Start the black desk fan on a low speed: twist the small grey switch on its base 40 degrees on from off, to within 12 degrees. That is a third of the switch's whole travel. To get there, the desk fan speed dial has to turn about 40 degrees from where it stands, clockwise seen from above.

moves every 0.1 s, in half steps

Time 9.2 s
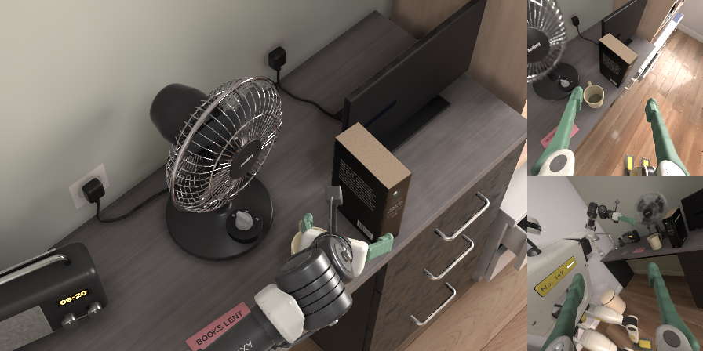C557 R672824379400508500504541591124e763843307 L527828431522573564595497470124e454786337

L500500500500500500460
L491506504500500500460
L474514512500498502460
L457526519502496501460
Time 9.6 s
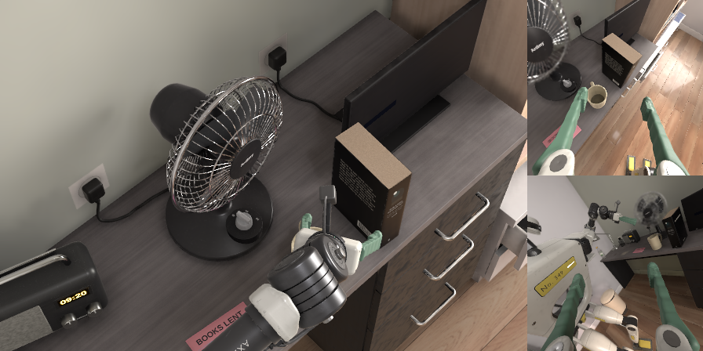C557 R672824379400508500504541591124e763843307 L523830433521573565596498471100e454787336

L442540524504494501460
L430550527508492500465
L426556526510488500500
L426562524514486499500
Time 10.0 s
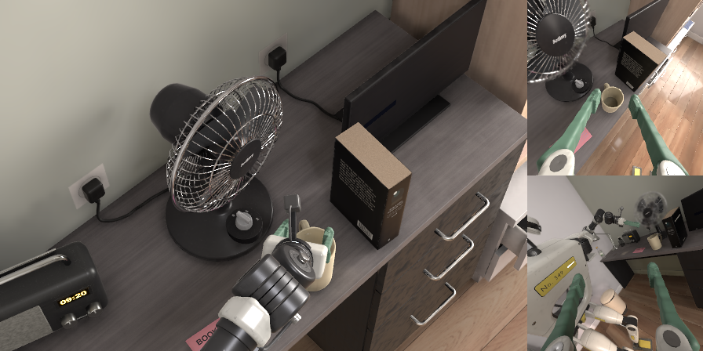C557 R672824378400508500504541591124e763843307 L508841438517569570597499477058e453789325

L426566526516484498500
L430568527516482496500e495538462
L433570531517480496500
L438574534519478495500
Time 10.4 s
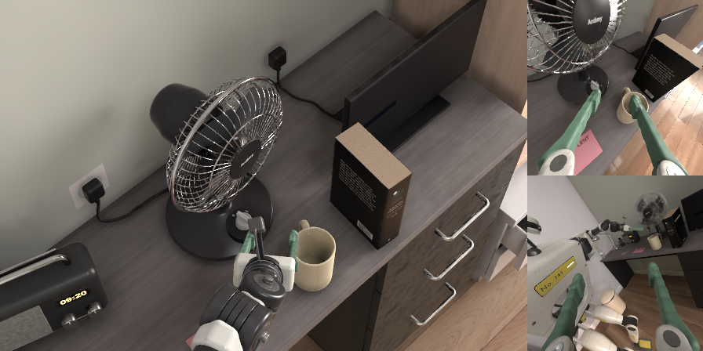C557 R672824378400509500504541591124e763842307 L493857445508560580600499491058e452796317

L441576537520478497500
L451576543518476498500
L458576549518474500500e495550548
L472570552516474500500e498550566
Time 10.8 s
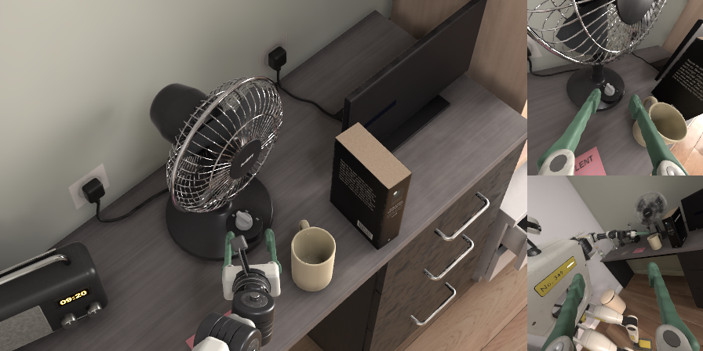C557 R672824378400509500504541591124e763842307 L483873454494549587600497508058e451806322

L484558551513476503500
L495544547509480504500
L501532539505484505500
L505520528503488503500
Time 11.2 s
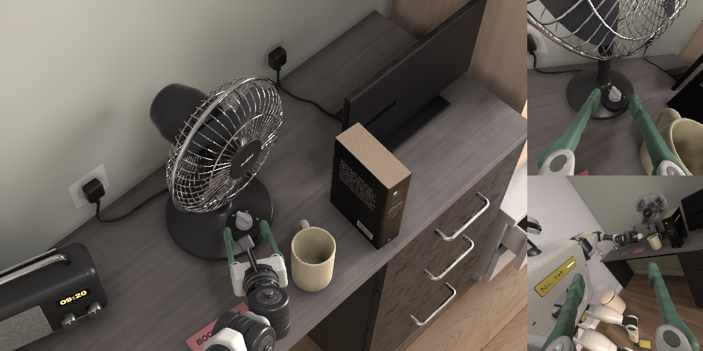C557 R672824379400509500504541591124e763843307 L481882464481543588598499522058e452811339

L504512517502492501500
L502506510502496501500
L501502504500498502500
hold
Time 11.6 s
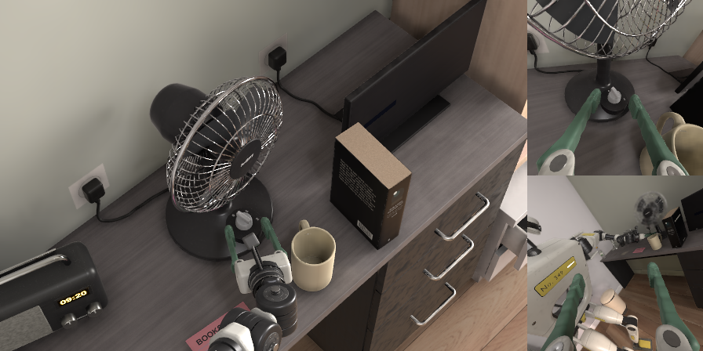C557 R672824379400508500504541591124e763843307 L482883465478542588597500525058e453811345

hold
L497508513
L494516528502500500500
L493524539
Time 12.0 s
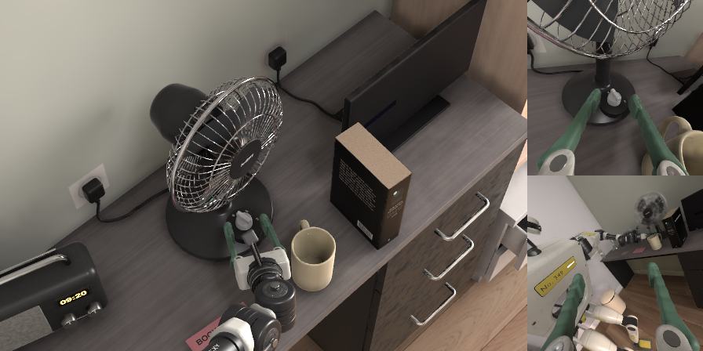C557 R672824378400508500504541591124e763843307 L481886469478542588597500525058e453812348

L493526541502500501500
L492524537502500501500
L493520529
L495516520
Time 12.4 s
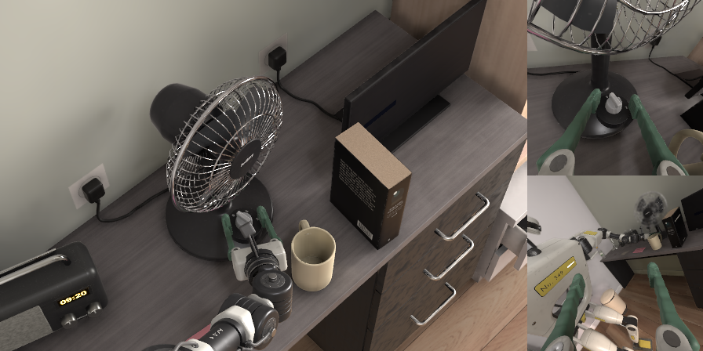C557 R672824379400508500504541591124e763843307 L479890476477541589597500525058e456812357

L497512513
L499506506
hold
hold
L500498500500500500472
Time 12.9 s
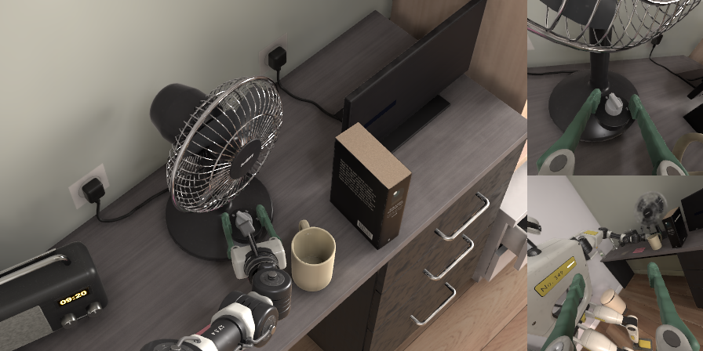C557 R672824379400508500504541591124e763843307 L479892478477541589597500525058e457813359

hold
hold
hold
hold
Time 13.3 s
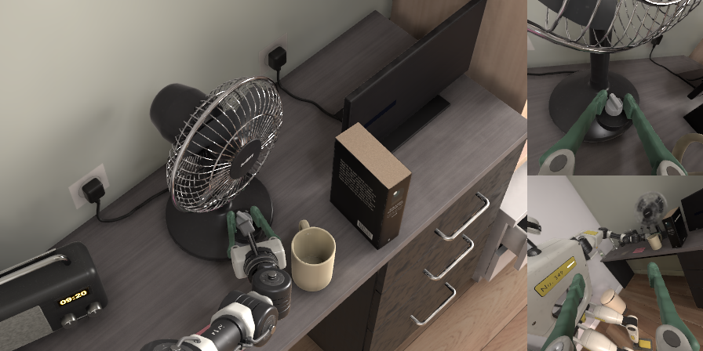C557 R672824379400508500504541591124e763843307 L479892478477541589597500525033e457813359

hold
L502500500502502500500
L502500500504508499500
L502500500504516501500
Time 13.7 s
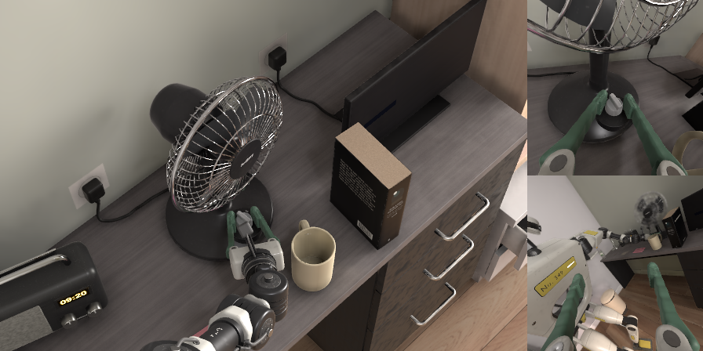C557 R672824378400508500504541591124e763843307 L479892478481539590598500521032e457813359

L502500500506526501500
Re500500500 L502500500508532500500e496490491
L502500500508534500500
L502500500508534500500
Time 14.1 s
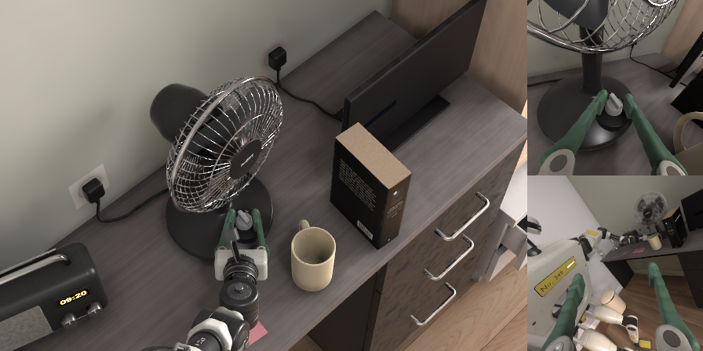C557 R672824378400508500504541591124e763843307 L480892478501534594600500499032e456811357

L502500500510532500500
L502500500510532500500
L500500500510532498500
L500500500510532498500
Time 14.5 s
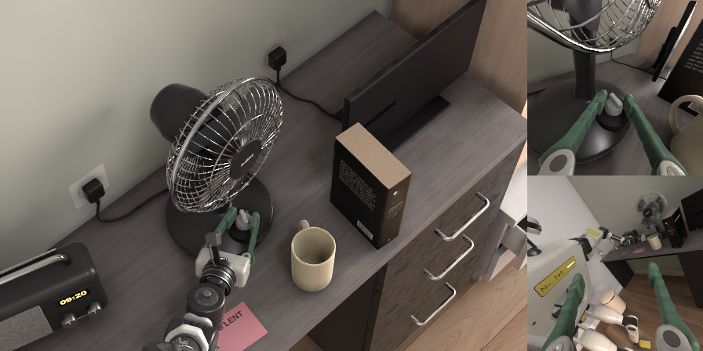C557 R672824379400508500504541591124e763843307 L480892478529525592595499470032e457812359

L500500500508532498500
L498500500508532498500
L498500500508524498500
L498500500504514499500e517526527
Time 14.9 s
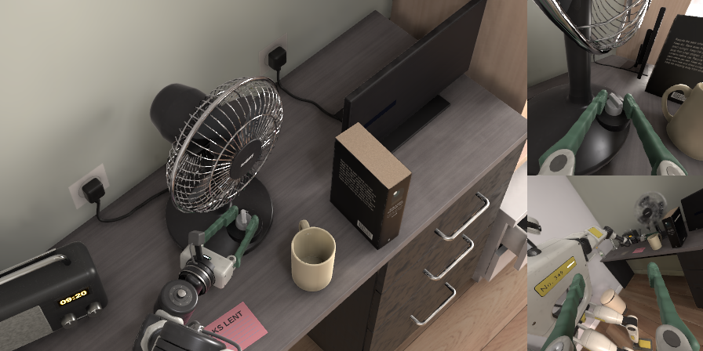C557 R672824379400508500504541591124e763843307 L480891477548520585587499451032e461817369

L498502500502506501500
hold
hold
hold
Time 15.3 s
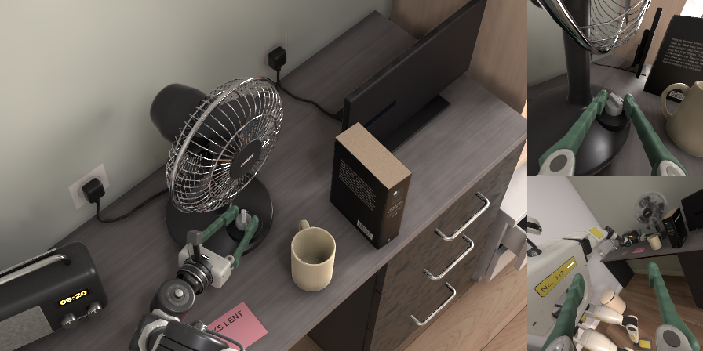C557 R672824378400508500504541591124e763843307 L480891477551520584586500448032e462819371

hold
hold
hold
hold
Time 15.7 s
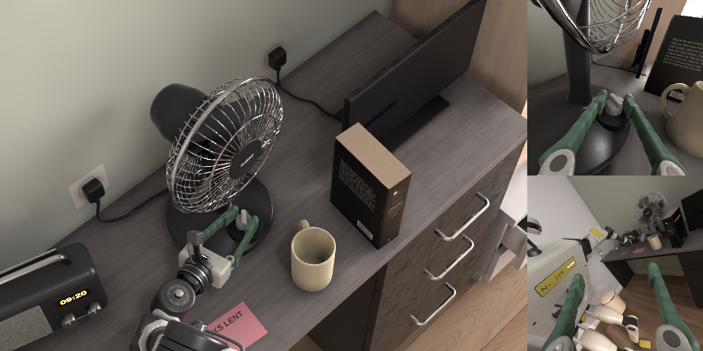C557 R672824378400508500504541591124e763843307 L480891477551520584586500448032e462819371

hold
L498502500500498500527
hold
hold
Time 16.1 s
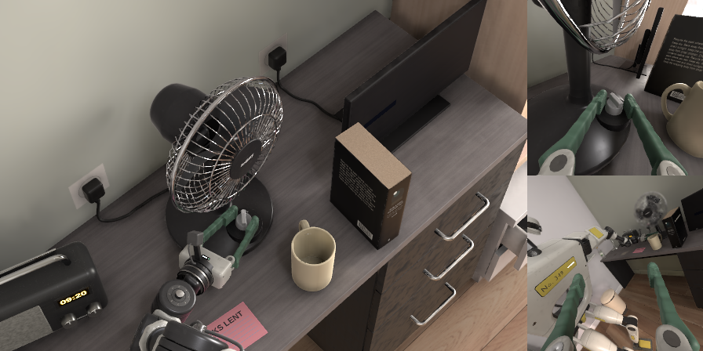C557 R672824378400508500504541591124e763843307 L480892477550520584586500449040e462819370

hold
hold
hold
L500498498
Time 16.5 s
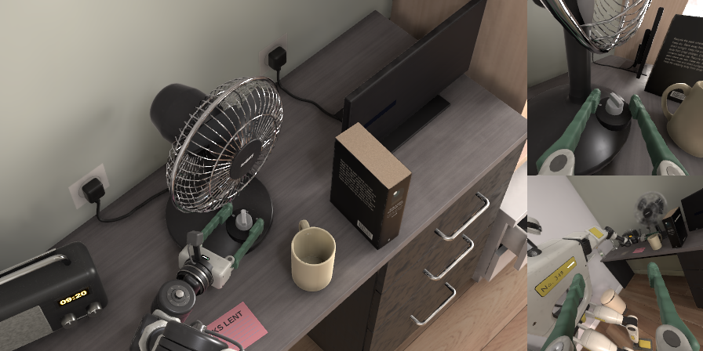C557 R672824378400508500504541591124e763843307 L480892477550520584586500449059e462819370

L493490489
L487480479
L479470466
L475464455
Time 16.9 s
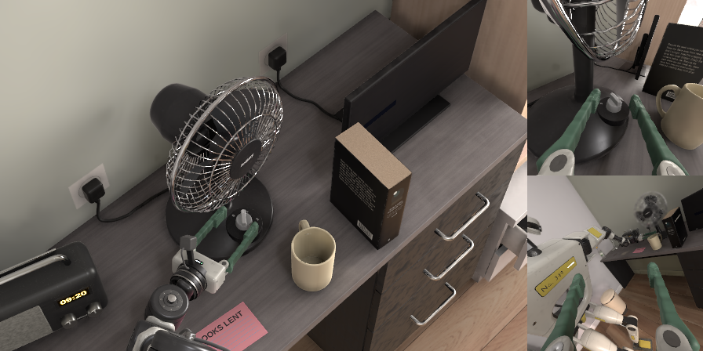C557 R672824379400508500504541591124e763843307 L477887472550520585586500450059e459815365

L468458446e478460450
L466454444e482458451
L469458448
L475464457500502500500
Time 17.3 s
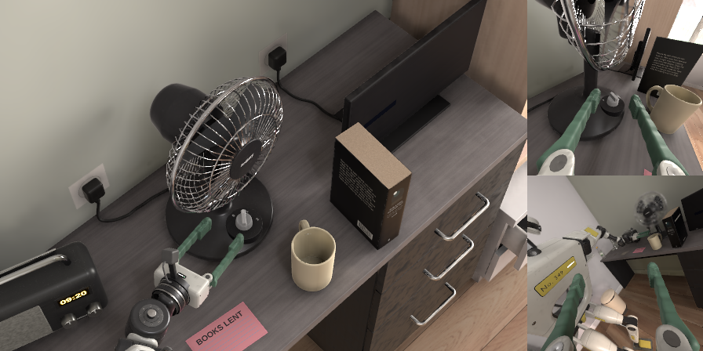C557 R672824378400508500504541591124e763843307 L470878460550520585586500450059e455806354

L482470469
L489482478
L493492489
hold
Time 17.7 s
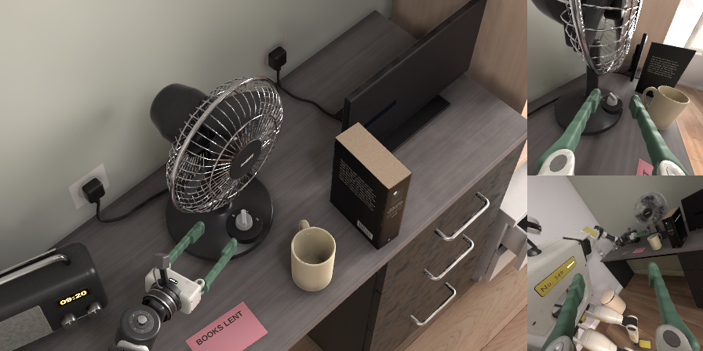C557 R672824378400508500504541591124e763843307 L468874456550520584586500449059e454802349

hold
hold
hold
hold
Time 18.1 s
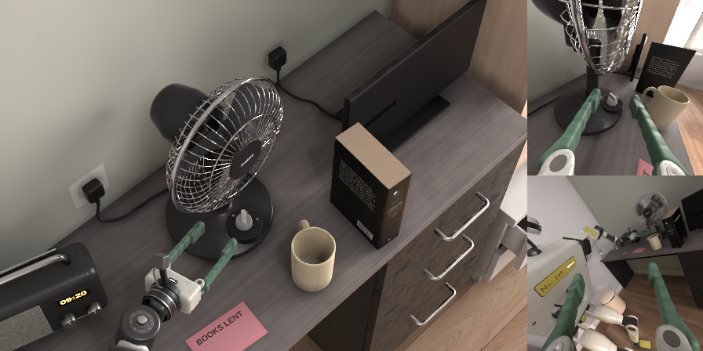C557 R672824379400508500504541591124e763843307 L468874456550519584586500449059e454802349

hold
hold
hold
hold
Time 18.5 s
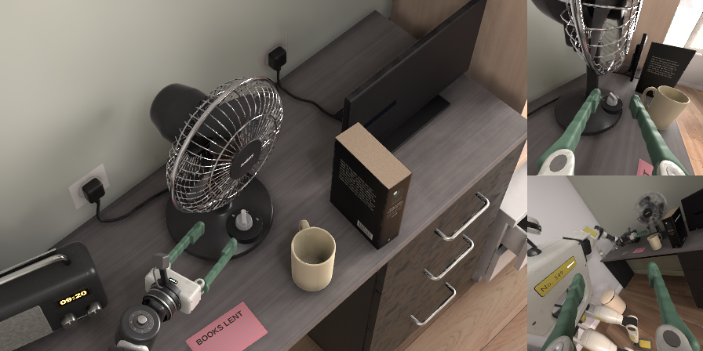C557 R672824379400508500504541591124e763843307 L468874456550519584586500449059e454802349

hold
hold
hold
hold
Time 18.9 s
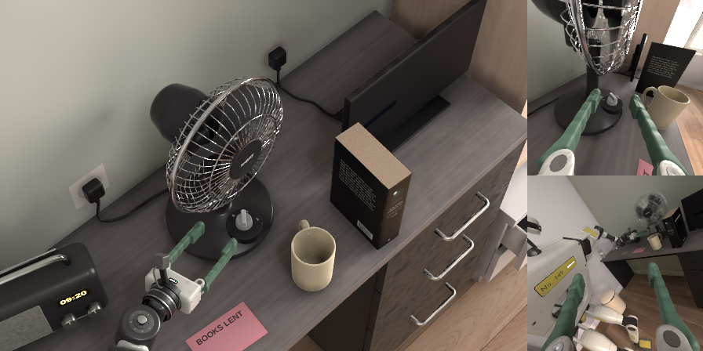C557 R672824379400508500504541591124e763843307 L468874456550519584586500449059e454802349

hold
hold
hold
hold
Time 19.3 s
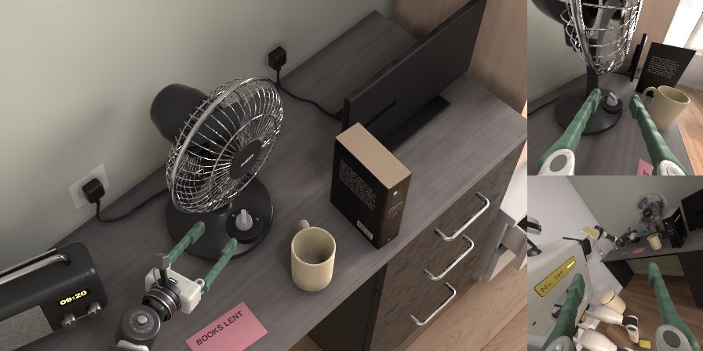C557 R672824379400508500504541591124e763843307 L468874456550519584586500449059e454802349

hold
hold
hold
hold
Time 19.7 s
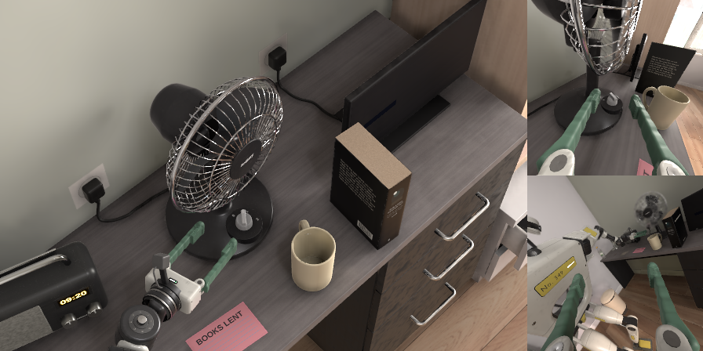C557 R672824379400508500504541591124e763843307 L468874456550519584586500449059e454802349

hold
hold
hold
hold
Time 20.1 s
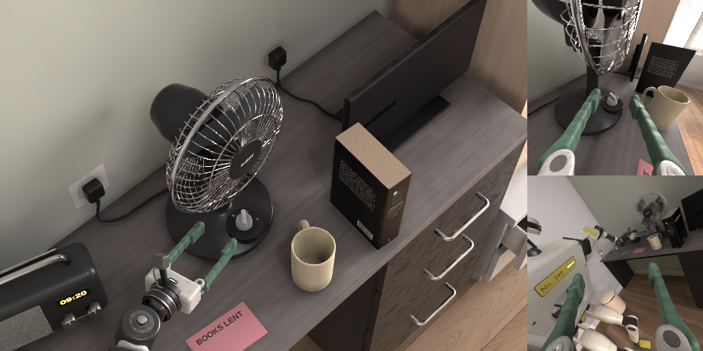C557 R672824379400508500504541591124e763843307 L468874456550519584586500449059e454802349

hold
hold
hold
hold
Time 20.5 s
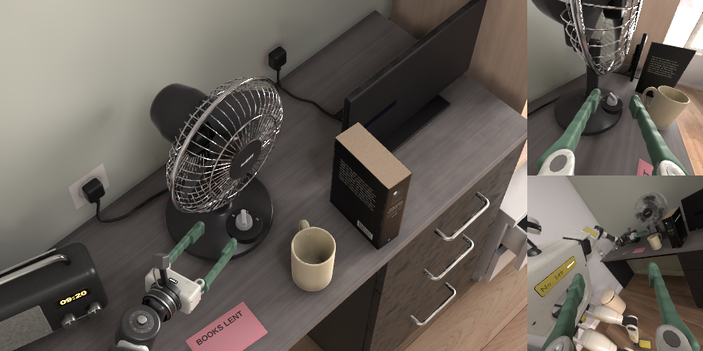C557 R672824379400508500504541591124e763843307 L468874456550519584586500449059e454802349

hold
hold
hold
hold
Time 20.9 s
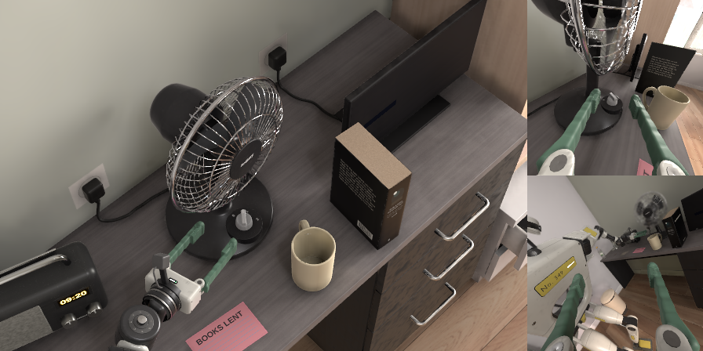C557 R672824379400508500504541591124e763843307 L468874456550519584586500449059e454802349

hold
hold
hold
hold
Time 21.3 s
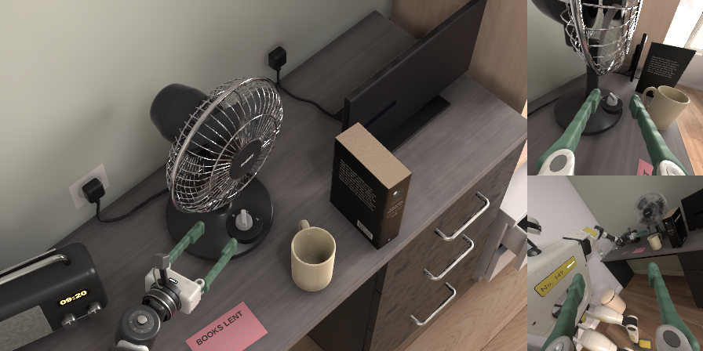C557 R672824379400508500504541591124e763843307 L468874456550519584586500449059e454802349

done
